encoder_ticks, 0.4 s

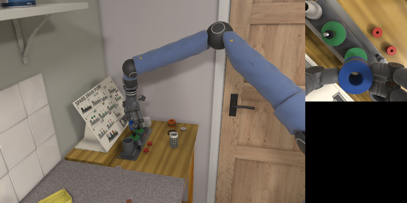R joints -28 127 -2 80 -60 37 -13, 665 -847 127, 1 0 -100, -37 93 0, 40, tips 0 -34 160, 15 28 160, -15 28 159. Torso joints 590. Base. Camera 701 365 795, -11 -91 -40, -99 14 -4
1735,3490,2026,2956,1364,2468,1902,40,0,-34,160,15,28,160,-15,28,159,590,0,0,2048

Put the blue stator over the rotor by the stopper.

1718,3478,2032,2962,1379,2451,1912,25,0,-29,157,15,24,158,-15,23,158,590,0,0,2048
